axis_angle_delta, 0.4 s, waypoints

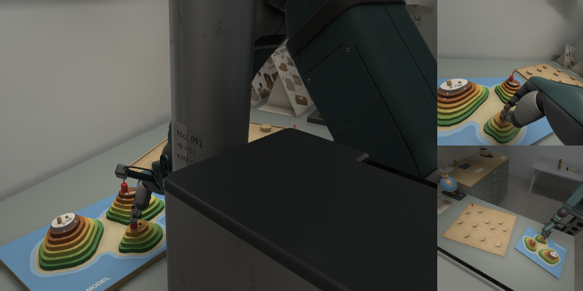R 117 578 93, -31 25 -92, 59 81 2, 0, tips 16 38 124, 17 53 125, 6 43 69. Base. Camera -224 -1 541, 64 65 -40, 72 -70 3

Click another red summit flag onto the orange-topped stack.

position: 0.0 -0.1 -0.8; thumb: 0.0 0.9 -0.3; index: 0.1 -0.8 -0.3; middle: 0.0 0.0 -0.5
base: 0.0 0.0 0.0
